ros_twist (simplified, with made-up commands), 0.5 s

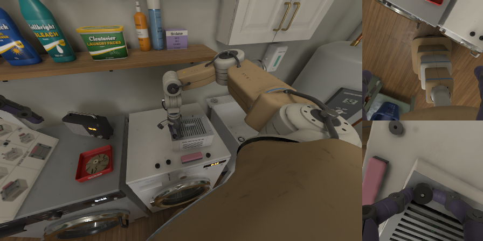R 393 -330 126, 0 0 -100, 99 -15 0, 20, tips 0 -18 145, 0 18 146. L 398 95 486, 0 0 -100, 0 -100 0, 126, tips 0 75 146, 0 -74 147. Base. Head -45 44. Camera 75 -60 645, 51 -51 -70, -71 -71 0

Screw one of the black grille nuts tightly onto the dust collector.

right_twist: {linear: {x: 0.000, y: 0.001, z: 0.000}, angular: {x: 0.00, y: 0.00, z: 0.28}}
right_gripper: {position: 0.030}
right_thumb: {thumb_x: 0.000, thumb_y: -0.032, thumb_z: 0.008}
right_index: {index_x: 0.000, index_y: 0.042, index_z: 0.012}
left_twist: {linear: {x: 0.000, y: 0.000, z: 0.000}, angular: {x: 0.00, y: 0.00, z: 0.00}}
left_gripper: {position: 0.126}
left_thumb: {thumb_x: 0.000, thumb_y: 0.000, thumb_z: 0.000}
left_index: {index_x: 0.000, index_y: 0.000, index_z: 0.000}
cmd_vel: {linear: {x: 0.000, y: 0.000}, angular: {z: 0.000}}
head: {pan: 0.00, tilt: 0.00}
